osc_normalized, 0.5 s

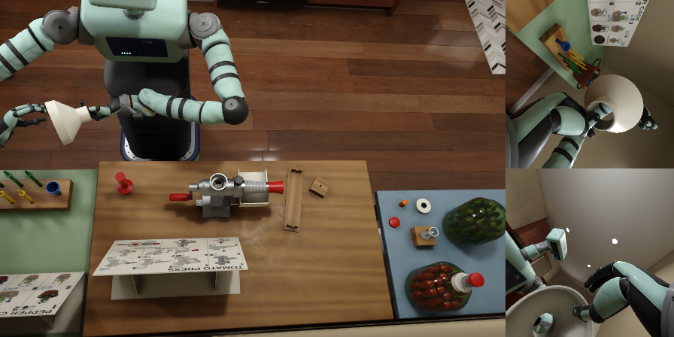R 451 -229 1138, -40 84 -36, -16 33 93, 33, tips 12 17 105, 18 62 105, 4 63 105. L 381 -147 1070, 9 -72 69, -24 65 72, 0, tips 26 -50 98, 15 -42 103, 4 -36 101. Base. Camera 1039 208 2173, -38 13 -92, 5 99 12

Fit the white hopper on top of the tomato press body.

[-0.076, 0.154, -0.019, 0.012, 0.012, 0.000, 0.36, 0.000, 0.044, -0.003, 0.003, -0.025, 0.000, -0.003, -0.023, 0.000, 0.000, 0.000, 0.000, 0.000, 0.000, 0.000, 1.00, 0.000, 0.000, 0.000, 0.000, 0.000, 0.000, 0.000, 0.000, 0.000, 0.000, 0.000, 0.000]
